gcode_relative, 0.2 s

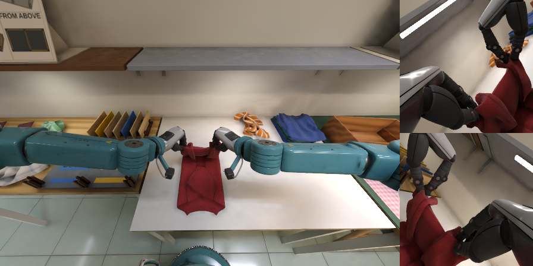R 488 -67 931, 34 17 -92, 82 42 39, 0, tips 16 37 125, 22 52 126, 5 51 126. L 489 68 933, 35 -18 -92, -82 41 -39, 0, tips 16 -38 125, 22 -51 126, 4 -50 125. Base. Head 0 46. Camera 158 0 1339, 70 0 -72, 0 -100 0

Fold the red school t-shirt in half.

T1 G91 G1 X-20.5 Y-0.6 Z-3.1 A0.9 B-1.4 C1.2 S0.0
T2 G91 G1 X-20.4 Y-0.5 Z-3.5 A-0.4 B-1.5 C-1.8 S0.0
